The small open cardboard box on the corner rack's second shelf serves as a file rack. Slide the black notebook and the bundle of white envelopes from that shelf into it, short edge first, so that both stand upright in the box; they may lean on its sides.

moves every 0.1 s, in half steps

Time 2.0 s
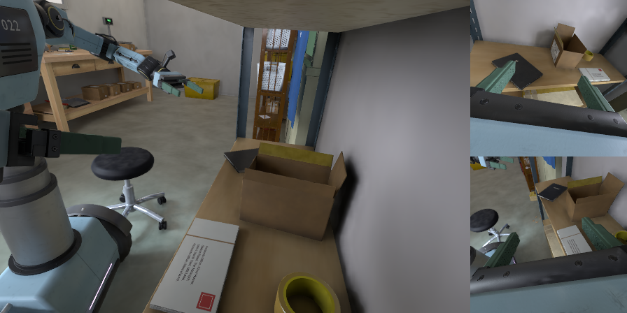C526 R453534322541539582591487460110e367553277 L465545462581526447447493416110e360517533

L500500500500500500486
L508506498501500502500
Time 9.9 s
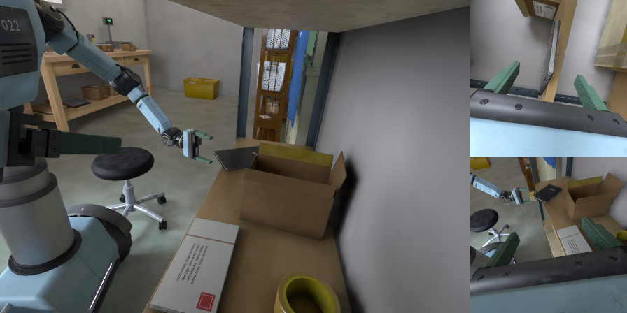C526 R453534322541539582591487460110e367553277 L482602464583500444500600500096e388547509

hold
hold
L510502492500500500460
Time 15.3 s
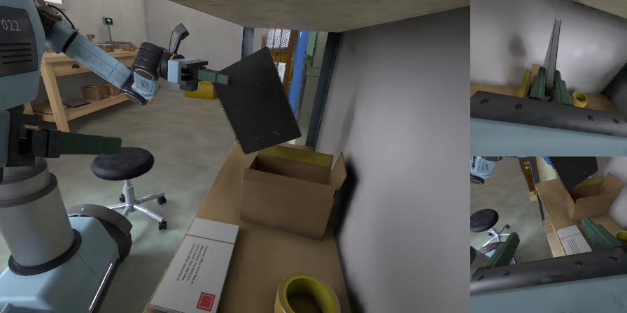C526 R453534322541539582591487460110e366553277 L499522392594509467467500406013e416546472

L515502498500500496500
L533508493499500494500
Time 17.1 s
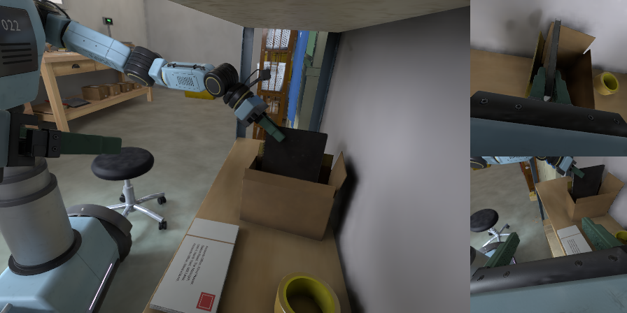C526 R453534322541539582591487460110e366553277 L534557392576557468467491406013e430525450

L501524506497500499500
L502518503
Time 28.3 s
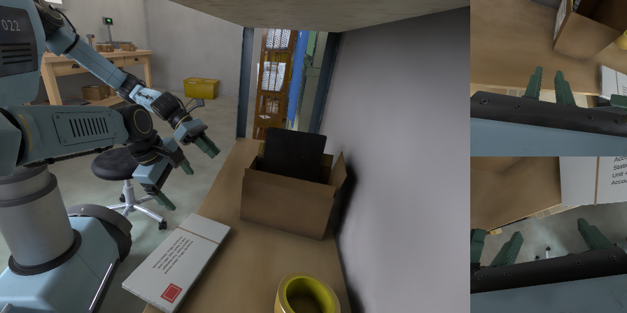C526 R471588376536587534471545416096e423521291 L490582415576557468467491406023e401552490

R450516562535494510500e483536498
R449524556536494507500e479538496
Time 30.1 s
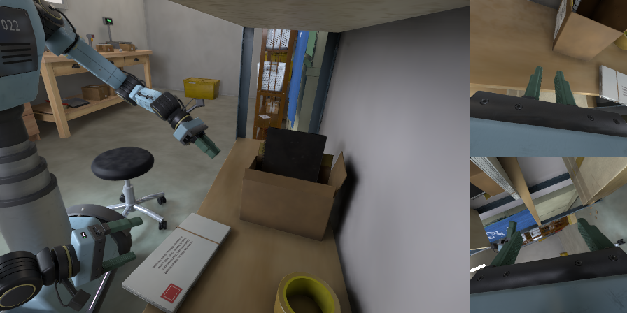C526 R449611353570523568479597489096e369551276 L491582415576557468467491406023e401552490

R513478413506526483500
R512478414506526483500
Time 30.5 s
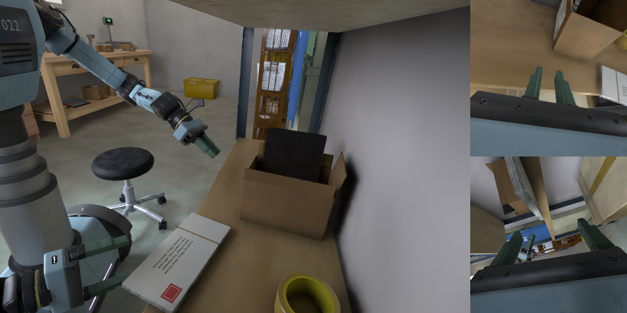C526 R451606334583511554490599496096e362549273 L491582415576557468467491406023e401552490

R512478418505524484500
R509482433504518486500
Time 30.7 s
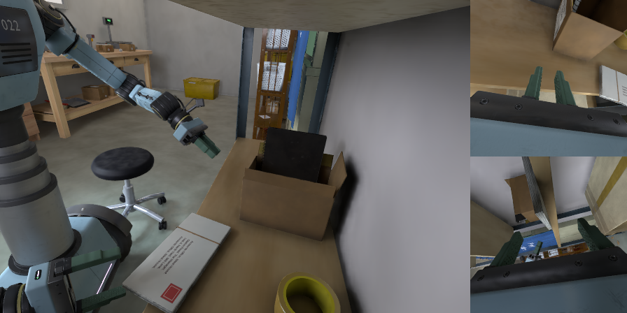C526 R453604325588504547496600499096e360548273 L490582415576557468467491406023e401552490

R506488453502512492500
R503494476501508497500
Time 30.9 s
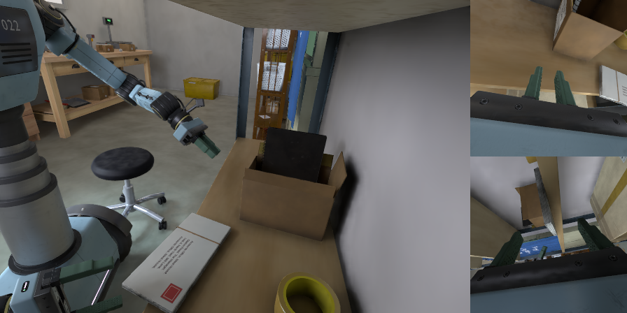C526 R453602319590501543499600500096e359547272 L491582415576557468467491406023e401552490

hold
hold
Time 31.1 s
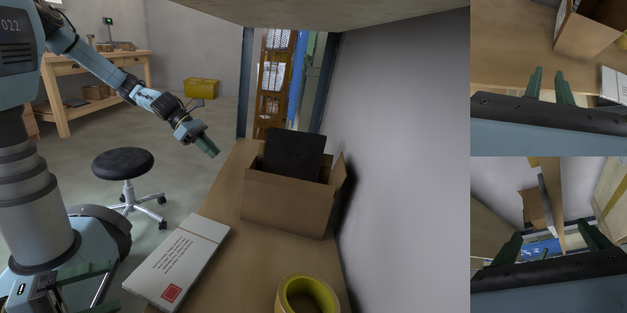C526 R453602318591500541500600500096e358547272 L490582415576557468467491406023e401552490

hold
R510502506502500499460
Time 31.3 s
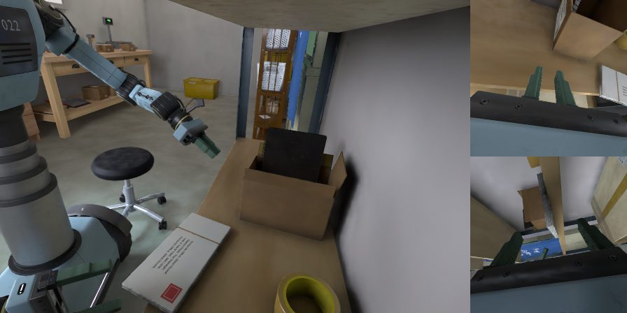C526 R453602318591500541500600500096e358547272 L491582415576557468467491406023e401552490

R523502512500500500460
R533502518500500500460
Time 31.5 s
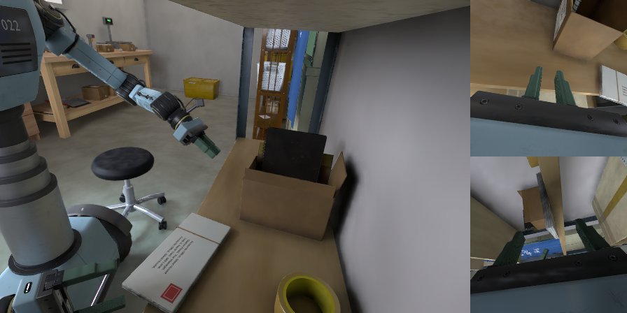C526 R456602319591500541500600500082e360548273 L491582415576557468467491406023e401552490

R538504520500500500464
R538502520
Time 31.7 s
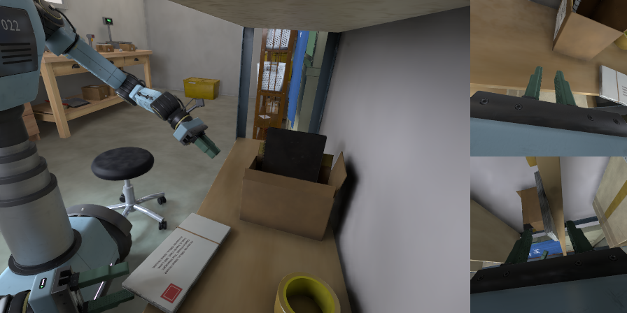C526 R460602322591500541500600500054e362551275 L490582415576557468467491406023e401552490

R535500517
R528500514
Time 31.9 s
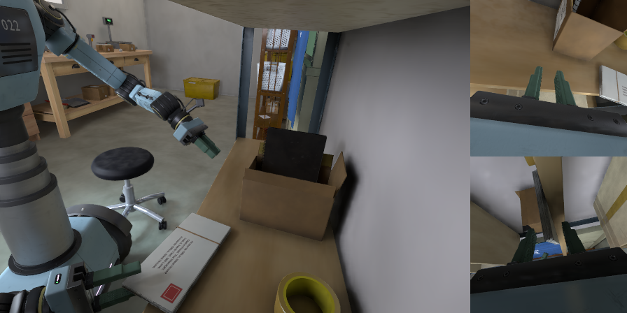C526 R464602323591500541500600500046e364552277 L490582415576557468467491406023e401552490

R522500511
R513500507
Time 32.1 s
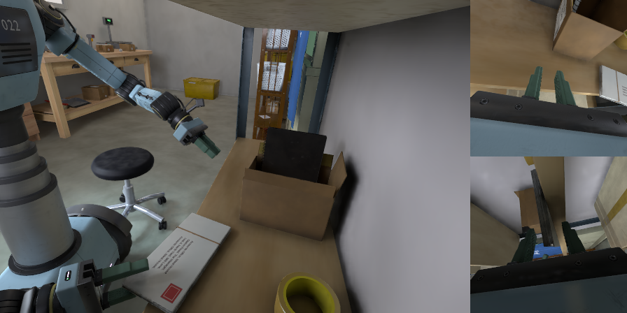C526 R467602325591500541500600500046e366553278 L491582415576557468467491406023e401552490

hold
hold
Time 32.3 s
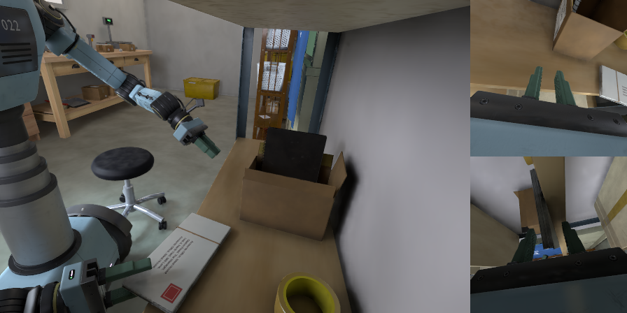C526 R467602325591500541500600500046e366554278 L491582415576557468467491406023e401552490

hold
R499500498500500500460
R499500498500500500460
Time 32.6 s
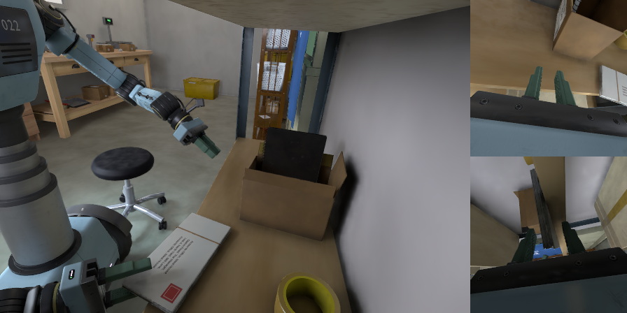C526 R467602325591500541500600500040e366553278 L491582415576557468467491406023e401552490

R500500500500500500460
hold
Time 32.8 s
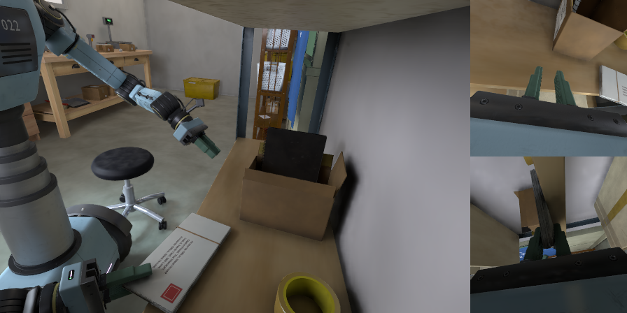C526 R467602325591500541500600500014e366553278 L491582415576557468467491406023e401552490

hold
hold
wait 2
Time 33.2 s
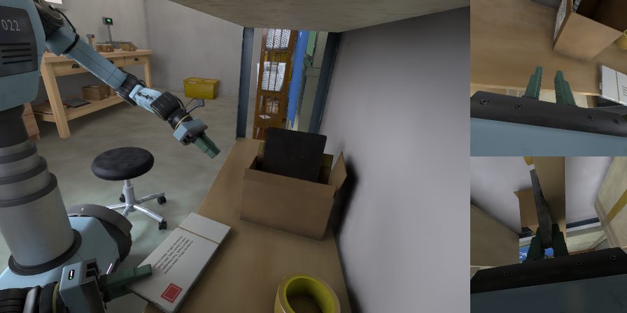C526 R467602325591500541500600500014e366553278 L491582415576557468467491406023e401552490

R496484500
R492466502
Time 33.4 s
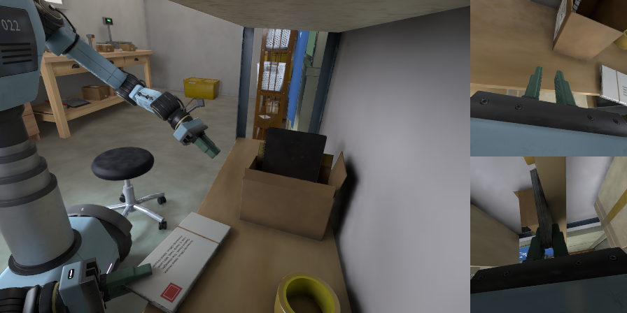C526 R467601325591500541500600500014e366553277 L491582415576557468467491406023e401552490

R489450504495506496500e464490488
R485440506490514494500e444502501
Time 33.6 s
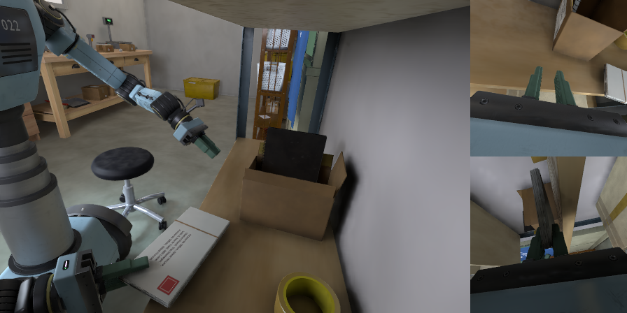C526 R466596326592500539500600498014e362551276 L491582415576557468467491406023e401552490

R483438510486520492500e428520522
R482440512483526489500e417538548
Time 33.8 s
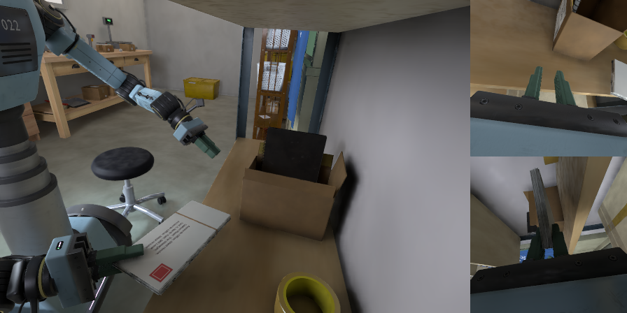C526 R464589327595500533502600493014e354553278 L491582415576557468467491406023e401552490

R479440512480528488500e413550573
R481438511479528487500
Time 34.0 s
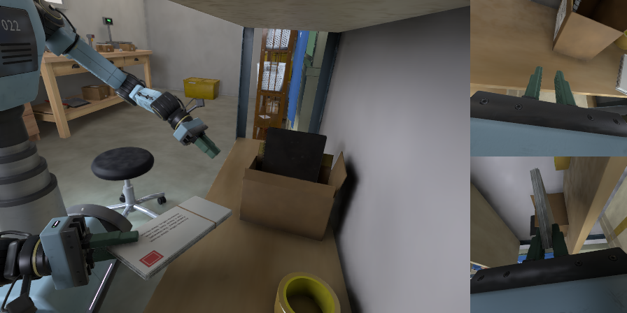C526 R461583328597499522504599485014e344559286 L491582415576557468467491406023e401552490

R483436511477528488500
R486432517475528489500e444542613
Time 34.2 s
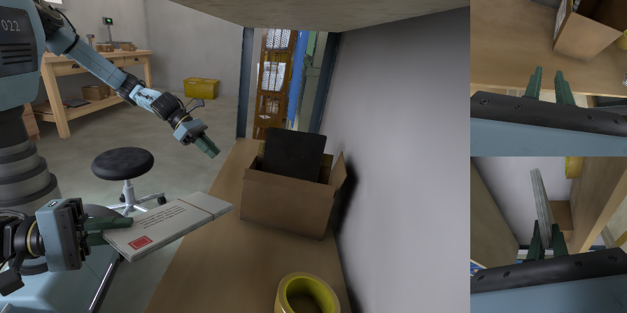C526 R459577330599497512506597476014e335565299 L491582415576557468467491406023e401552490

R492430523475524491500e480522563
R501434527475520496500e512510514
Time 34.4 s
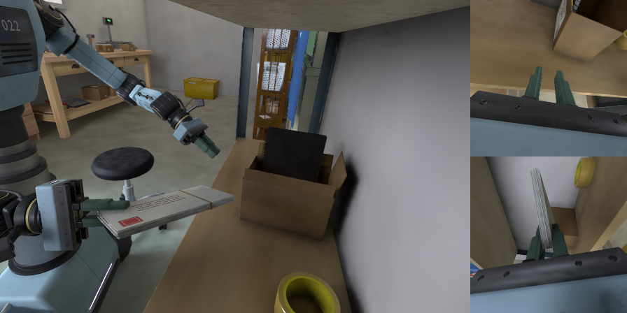C526 R458569332600494503506594467014e332567307 L490582415576557468467491406023e401552490

R508430535472516499500
R515424544469516501500
